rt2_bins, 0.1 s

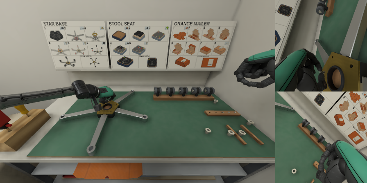R 459 -358 285, -1 0 -100, 98 20 -1, 0, tips 17 39 106, 19 50 107, 6 44 68, -10 41 60, -21 40 55. L 651 185 66, 39 18 -90, -65 75 -13, 0, tips 17 -35 106, 19 -56 107, 6 -44 67, -10 -42 60, -22 -40 54. Base. Head 0 20. Camera 192 0 434, 84 0 -54, 0 -100 0

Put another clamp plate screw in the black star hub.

0 128 128 128 128 128 128 254 128 128 128 128 128 128 128 128 128 128 128 128 128 128 128 128 120 127 138 118 123 255 128 128 128 128 128 128 128 128 128 128 128 128 128 128 128 128 128 128 128 128
